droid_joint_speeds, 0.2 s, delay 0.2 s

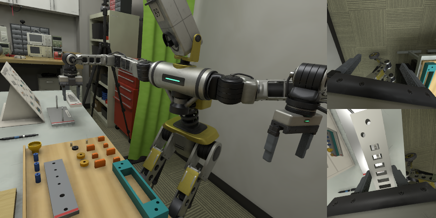R joints 77 104 -78 101 -87 90 -78, 284 -549 130, 0 1 -100, -97 26 0, 56. L joints 80 128 -64 133 -73 99 -113, 169 450 206, 0 0 -100, 86 -51 0, 110. Torso joints 310. Base. Camera 743 481 441, -74 -60 -30, -65 75 11

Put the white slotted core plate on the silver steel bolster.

[0.00, 0.01, -0.01, -0.01, 0.00, -0.01, -0.01, 0.60, 0.00, 0.00, 0.00, 0.00, 0.00, 0.00, 0.00, 0.00, 0.000, 0.000, 0.000, 0.00]
